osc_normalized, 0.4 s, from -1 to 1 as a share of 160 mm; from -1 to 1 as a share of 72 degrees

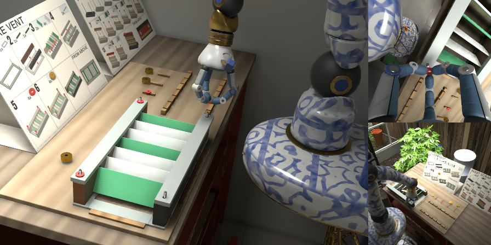R 339 14 123, 1 26 -97, 100 -1 0, 12, tips 0 -14 133, 12 7 132, -12 7 132. Camera 147 1092 707, 19 -84 -51, -96 -28 9

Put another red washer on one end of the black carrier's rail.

[-0.007, 0.003, -0.069, 0.000, 0.000, 0.000, 1.00, 0.000, 0.000, 0.000, 0.000, 0.000, 0.000, 0.000, 0.000, 0.000]
